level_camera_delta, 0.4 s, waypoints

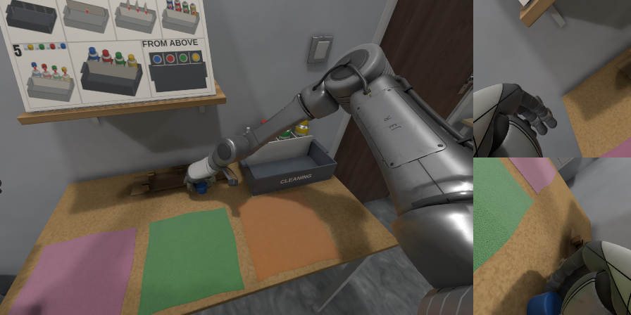R -127 520 488, -5 94 34, -99 0 -13, 29, tips 15 29 133, 26 74 136, 6 74 135, -12 68 131. L -495 297 230, -12 99 -6, 40 -1 -92, 69, tips 12 -8 134, 25 -93 135, 6 -93 135, -11 -94 131. Base. Head -15 38. Camera 546, 0 62 79, 100 0 0

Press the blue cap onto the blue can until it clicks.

R500498500500500500485t504534487i496475492m500487496r500499500 L500500500500500500501t500500500i500500500m500500500r500500500 B500500500
